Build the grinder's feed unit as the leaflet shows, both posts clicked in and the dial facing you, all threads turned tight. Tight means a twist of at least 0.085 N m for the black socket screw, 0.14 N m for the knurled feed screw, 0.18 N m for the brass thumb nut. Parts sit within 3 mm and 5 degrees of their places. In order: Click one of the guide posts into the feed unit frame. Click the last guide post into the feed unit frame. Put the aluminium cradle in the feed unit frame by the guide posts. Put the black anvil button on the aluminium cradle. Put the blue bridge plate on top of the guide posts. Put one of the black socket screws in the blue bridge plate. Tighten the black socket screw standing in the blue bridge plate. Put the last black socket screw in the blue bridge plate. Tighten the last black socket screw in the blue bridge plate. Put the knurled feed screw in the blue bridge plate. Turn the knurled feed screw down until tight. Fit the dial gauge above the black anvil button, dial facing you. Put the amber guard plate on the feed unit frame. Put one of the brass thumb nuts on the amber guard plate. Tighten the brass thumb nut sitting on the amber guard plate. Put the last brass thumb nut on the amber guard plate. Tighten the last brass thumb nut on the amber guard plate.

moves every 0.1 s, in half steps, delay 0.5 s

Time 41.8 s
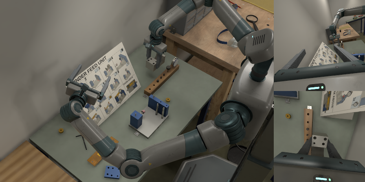C549 R540849599499600500420500560058e611753638 L467776513524517595593523472128e511818422

R509476400500386500500e450500458
R511474399500388500500e449500454
R511474399500388500500e448500452
R510474398500386500500e447502448
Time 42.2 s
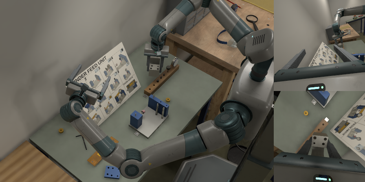C549 R541845583500600500400500503058e605751634 L467777513524517595593522472128e511818422

R509474400500386500500e445504444
R508474398501386502500e447504444
R509474400501386502500e449502441
R511474399501386502500e447506438
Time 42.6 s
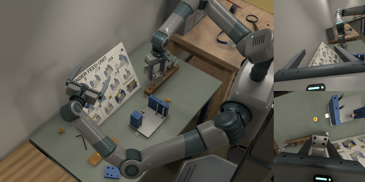C549 R542842567500600500417500444058e598751628 L467777513524517595593522472128e511818422

R511474399500386500500e449506435
R510474398500388500500e451506434
R509476400500388500500e452508432
R509478402498392501500e454512431
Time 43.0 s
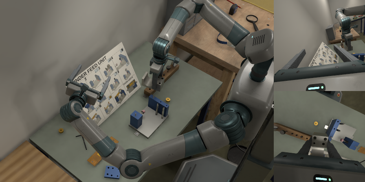C549 R543838549500600500472500404058e588751617 L467777513524517595593522472128e511818422

R508496417498406501500e459520440
R507514432498424501500
R507528458499452503500
R506532479
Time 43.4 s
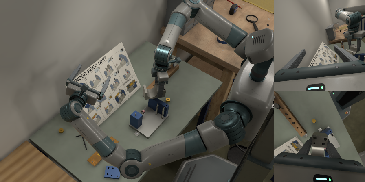C549 R544835533500600500533500406058e580751607 L467777513524517595593522472128e511818422

R504528492
R504522499
R504512501500498500500
hold
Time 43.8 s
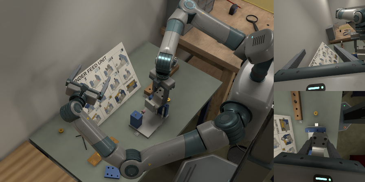C549 R545835520501600500574500433058e574755598 L467776513524517595593522472128e511818423

R503498501
hold
hold
R503496501498502501500
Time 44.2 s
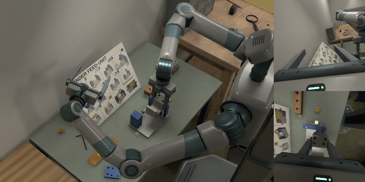C549 R545840519500600500579500438058e573758598 L467777513524517595593522472128e511818423

R501500502498504501500
R498504501
R498508501500504500500
R500510500
R503510501
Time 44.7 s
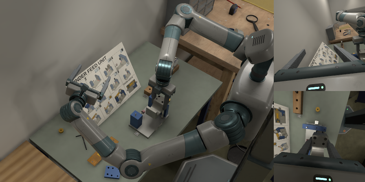C549 R545841519500600500579500439058e573758597 L467777513524517595593522472128e511818423

R503510501
R504510501
R504510501
R504510499
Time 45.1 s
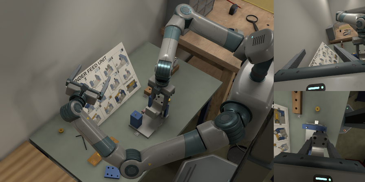C549 R544843519500600500578500437058e572759597 L467777513524517595593522472128e511818423

R502510499
R502510499
R503508501
R503504501
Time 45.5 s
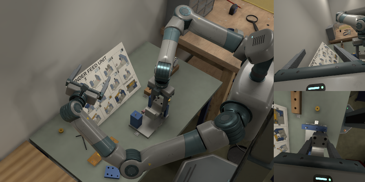C549 R544845519501600500577500437058e572761597 L467777513524517595593522472128e511818423

hold
hold
hold
R504514501
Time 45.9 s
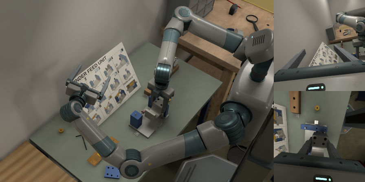C549 R544847519501600500577500437058e572762597 L467777513524517595593522472128e511818423

R503532501
R504550501
R502558499e492536494
R502558499
R502556499
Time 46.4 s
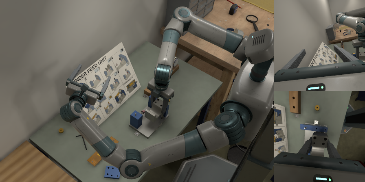C549 R544848519501600500577500437058e571763597 L467777513524517595593523472128e511818423

R503546501499500503500
R502538499
R503526501
R503518501
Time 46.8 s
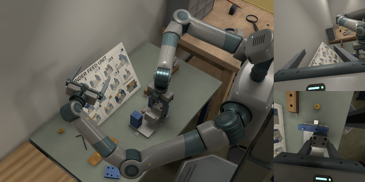C549 R544856519501600500577500437058e570768596 L467777513524517595593522472128e511818423

hold
hold
hold
hold
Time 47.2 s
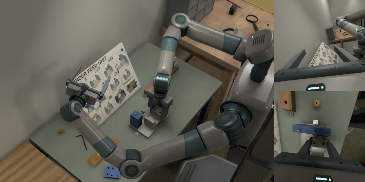C549 R544864519500600500578500437058e570772596 L467776513524517595593522472128e511818423

R503500501500500500518
hold
hold
hold
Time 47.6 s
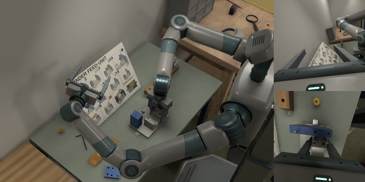C549 R544866519500600500577500437058e569774596 L467776513524517595593523472128e511818423

R504488499
R504466499
R504434501
R503402503
R502380512499512504497
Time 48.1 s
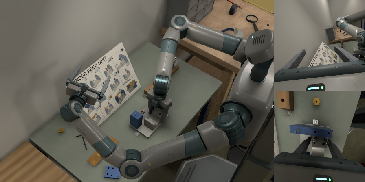C549 R544866519500600500577500437076e569774596 L467776513524517595593523472128e511818423

R502370525499532511500e530410528
R501382542498558518496e542412543
R500410557495580523500e550422555
R500446568490594527496e556446566
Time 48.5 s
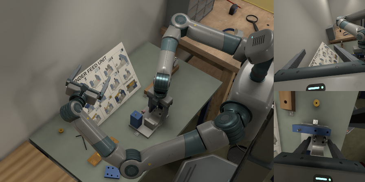C549 R544859519500600500577500437076e570770597 L467777513524517595593522472128e511818423

R498474575486600528500
R496494577482602529496
R498504577478604529500
R498510577473604526496
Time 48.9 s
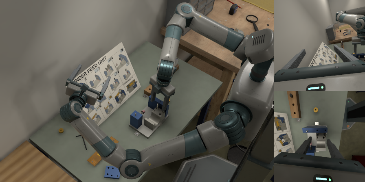C549 R544842523494600500564504424069e574759600 L467776513524517595593523472128e511818423

R501514578470604523500
R503516579467604515496
R505518578465604510500
R506516580463604504496e556546568
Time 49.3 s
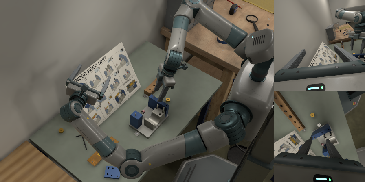C549 R543838534479598500516503401061e583752611 L467777513524517595593522472128e511818423

R508518580464604499500e557544563
R510518579466604492495e551538552
R512520578468604486500e547538545
R513518578470604480496e542532538
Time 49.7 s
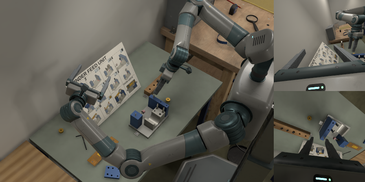C549 R543840546468595500461487409053e591756623 L467776513524517595593523472128e511818423

R513518578473602475500e535530530
R515520577477602474496e532520525
R515520577482604470500e523518520
R517528575486602471497e518520515
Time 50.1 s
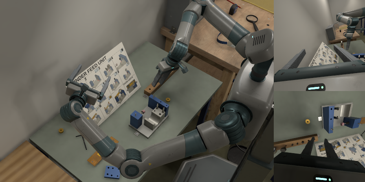C549 R544843560470595500415473454044e601764635 L467776513524517595593523472128e511818422

R515538571490600472500e510528511
R514550561494584477500e504532507
R511558545496562482500
R507554527499538490500
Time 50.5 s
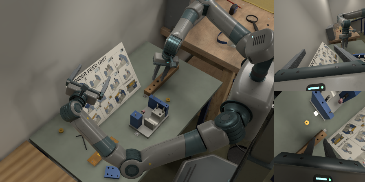C549 R546847572483599500402483510036e607768639 L467776513524517595593523472128e511818422

R504542513
R502524506
hold
R504504501
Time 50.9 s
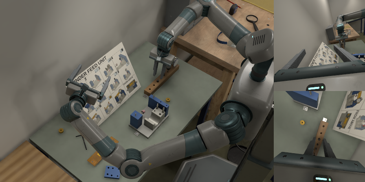C549 R547854582498600500417498555033e609772641 L467776513524517595593523472128e511818422

hold
hold
hold
R502516499500500500495
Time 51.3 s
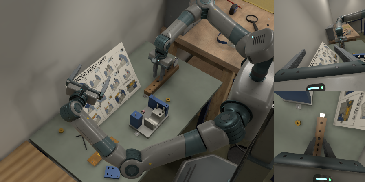C549 R547859584500600500421500562033e609775641 L467776513524517595593522472128e511818422

R504532499500500500491
R504538499
R504532501
hold
R502508499500500500500
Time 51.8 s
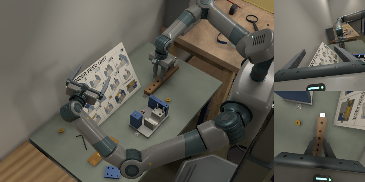C549 R548860584500600500421500562033e609776641 L467776513524517595593523472128e511818422

hold
R502498499500500500476
hold
R503498501
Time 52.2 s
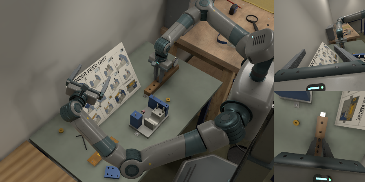C549 R548865583500600500421500562024e608779641 L467777513524517595593522472128e511818422

hold
hold
hold
R502476499
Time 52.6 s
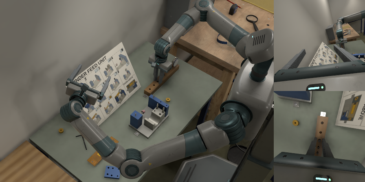C549 R548866583500600500421500562018e608779641 L467776513524517595593523472128e511818422

R503450495
R499418479
R499398458e478438480
R495398428
R492408399
R490430377
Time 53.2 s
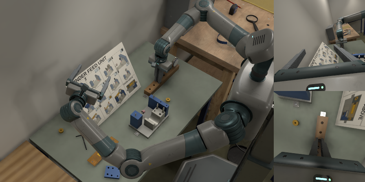C549 R548865583500600500421500562012e608778641 L467777513524517595593522472128e511818422

R488448363
R487462355e408472408
R486468353e410472402
R488470352
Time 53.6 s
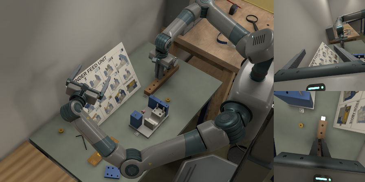C549 R547850577499600500421500562012e603769637 L467776513524517595593523472128e511818422

R488474352
R488492356
R489514367
R492544401
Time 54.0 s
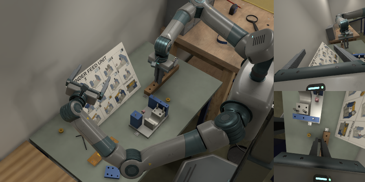C549 R545842558500600500421500562012e593764627 L467777513524517595593522472128e511818422

R496562438
R501562470
R503552489
R503536497
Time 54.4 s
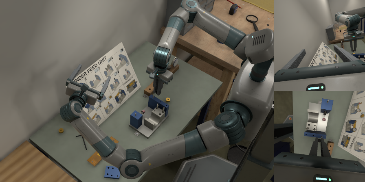C549 R542839533500600500421500562012e577761606 L467776513524517595593523472128e511818423

R504526499
hold
hold
hold
